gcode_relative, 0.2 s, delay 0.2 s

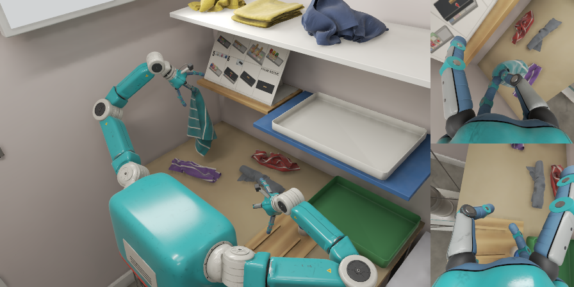R 362 -110 169, 17 68 -71, 86 -45 -22, 40, tips 0 -27 123, 96 0 108, 0 27 124, -96 0 109. L 474 386 446, 63 -19 -75, -13 -98 14, 0, tips 0 2 125, 76 0 122, 0 -9 125, -75 0 122. Base. Camera -340 -722 1153, 51 62 -59, 73 -68 -8

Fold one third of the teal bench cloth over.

T1 G91 G1 X-1.4 Y1.9 Z3.8 A2.9 B-2.1 C2.2 S40.3
T2 G91 G1 X-13.0 Y-29.6 Z8.0 A-2.7 B1.5 C-0.5 S0.0
